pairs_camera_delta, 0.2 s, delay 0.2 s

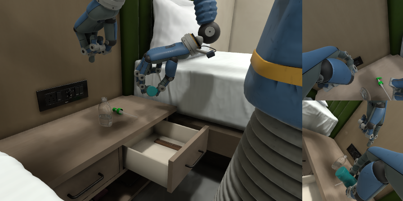R -3 -50 877, -31 84 45, -95 -28 -14, 28, tips 27 47 198, 42 100 199, 11 101 199, -18 69 90. L -167 -137 765, 6 90 43, 82 20 -54, 0, tips 55 -124 151, 50 -176 193, 9 -65 103, -18 -61 95. Camera 528, 1 -94 -34

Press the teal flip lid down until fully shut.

R: position x=+44 y=+75 z=-18 rotation rx=+13.4 ry=-9.3 rz=-12.2 grip=-15 thumb thumb_x=+1 thumb_y=+13 thumb_z=-3 index index_x=-1 index_y=-6 index_z=-2 middle middle_x=+0 middle_y=-6 middle_z=-2 ring ring_x=+0 ring_y=+0 ring_z=+0 | L: position x=+0 y=+0 z=+0 thumb thumb_x=+0 thumb_y=+0 thumb_z=+0 index index_x=+0 index_y=+0 index_z=+0 middle middle_x=+0 middle_y=+0 middle_z=+0 ring ring_x=+0 ring_y=+0 ring_z=+0
